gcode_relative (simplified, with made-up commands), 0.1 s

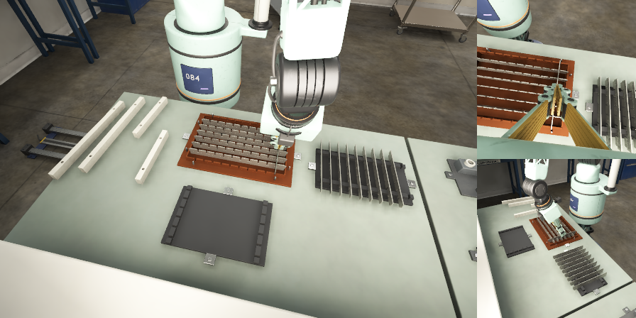R 424 349 56, -42 -1 -91, -1 100 0, 1. Camera 909 310 581, -60 -10 -79, -20 98 3

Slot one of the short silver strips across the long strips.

G91 G1 X-0.1 Y0.0 Z-2.4 A0.0 B0.0 C0.0 S0.0
